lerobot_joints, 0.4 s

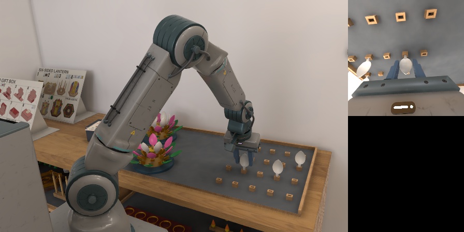R joints 47 32 29 111 -15 23 -14, 562 -196 55, 34 1 -94, -3 100 0, 37. Torso joints 462. Base. Camera -364 -496 568, 80 50 -33, 51 -86 -5
{"j1.pos": 47.5, "j2.pos": 31.6, "j3.pos": 28.5, "j4.pos": 111.0, "j5.pos": -15.0, "j6.pos": 23.2, "j7.pos": -13.8, "grip.pos": 33, "t1.pos": 462.1, "forward.pos": 0.0, "left.pos": 0.0, "turn_left.pos": 0.0}

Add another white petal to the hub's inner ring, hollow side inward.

{"j1.pos": 47.5, "j2.pos": 31.6, "j3.pos": 28.5, "j4.pos": 111.0, "j5.pos": -15.0, "j6.pos": 23.2, "j7.pos": -13.9, "grip.pos": 26, "t1.pos": 462.1, "forward.pos": 0.0, "left.pos": 0.0, "turn_left.pos": 0.0}
